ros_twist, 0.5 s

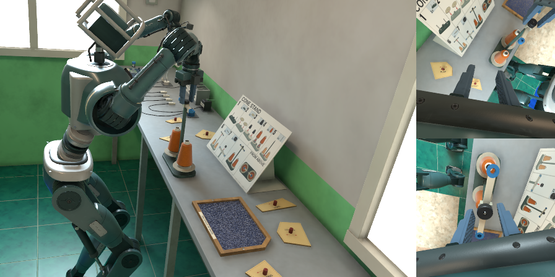R 368 -41 305, 0 0 -100, 91 41 0, 40. L 419 191 393, 18 -54 -82, -94 -34 2, 38. Base. Camera -185 -1490 861, 38 82 -42, 92 -36 13

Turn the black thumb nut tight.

right_twist: {linear: {x: 0.040, y: -0.176, z: 0.048}, angular: {x: 0.15, y: 0.00, z: -0.36}}
right_gripper: {position: 0.070}
left_twist: {linear: {x: 0.000, y: 0.000, z: 0.000}, angular: {x: 0.00, y: 0.00, z: 0.00}}
left_gripper: {position: 0.038}
cmd_vel: {linear: {x: 0.000, y: 0.000}, angular: {z: 0.000}}
